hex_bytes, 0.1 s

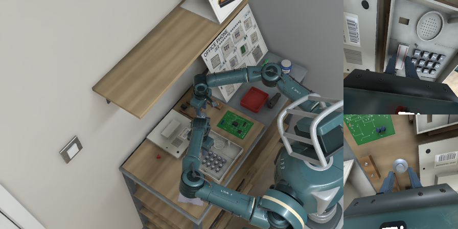R 24 1568 1096, 0 100 0, -59 0 -80, 38. L 13 1595 890, 1 100 -1, 80 -2 -60, 23. Base. Camera 1639, -6 82 57, 100 8 0

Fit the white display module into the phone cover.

800800800800800800A7F803805801800800800D87800800800
